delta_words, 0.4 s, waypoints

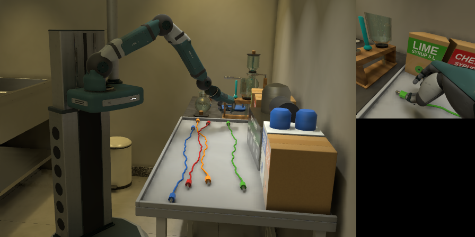R 268 455 2017, 10 86 50, 99 -4 -12, 17, tips 15 24 124, 15 69 125, 6 44 75. Base. Camera 540, 0 24 97, 100 -2 0

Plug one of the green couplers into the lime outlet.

R right 2 down 31 away 3 tipaway 0t500500500i500500500m500500501
